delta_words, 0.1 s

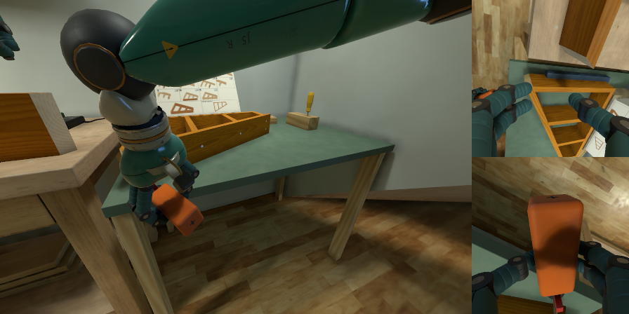R -119 205 237, -3 96 27, -63 19 -75, 35, tips 0 -23 143, 12 29 148, -12 30 148. L -353 -57 282, -1 94 35, -49 -31 81, 44, tips 0 31 145, 12 -30 147, -12 -30 147. Base. Head 0 25. Camera 235, 0 42 91, 100 0 0

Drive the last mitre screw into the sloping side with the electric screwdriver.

R left 11 up 4 away 8 tipleft 1 close 15t500530486i500468487m500468487 L left 2 down 1 away 2 tipaway 0 close 1t500500500i500500500m500500500 B500500500
